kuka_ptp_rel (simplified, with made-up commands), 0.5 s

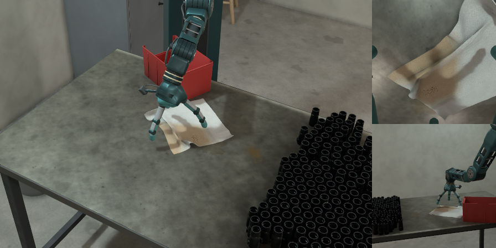R joints 26 29 62 -18 -59 -140, 532 -240 45, 4 11 -99, -50 86 7, 148, tips 0 -97 145, 84 48 145, -84 49 144. Torso joints 719. Camera 1750 -554 1053, -75 22 -63, 26 97 2

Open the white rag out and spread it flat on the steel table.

PTP_REL {A1 -10.55, A2 2.27, A3 -2.14, A4 -9.02, A5 -6.30, A6 1.43}
SET_thumb({thumb_x 0.0, thumb_y 5.9, thumb_z 1.9})
SET_index({index_x -10.9, index_y -6.4, index_z 4.7})
SET_middle({middle_x 12.1, middle_y -6.6, middle_z 5.2})
